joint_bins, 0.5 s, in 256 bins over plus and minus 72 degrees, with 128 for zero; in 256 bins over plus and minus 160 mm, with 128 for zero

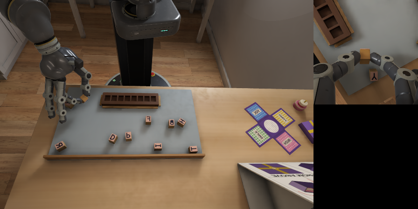R joints 102 32 58 124 -22 41 -7, 408 -286 885, 29 20 -94, 71 -70 8, 15, tips 0 -21 176, 30 106 170, 0 17 178, -30 106 170. Torso joints 696. Camera 824 -161 1406, -51 20 -84, 27 96 7

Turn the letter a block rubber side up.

143 152 121 124 164 134 71 0 128 128 128 128 128 128 128 128 128 128 128 128 128
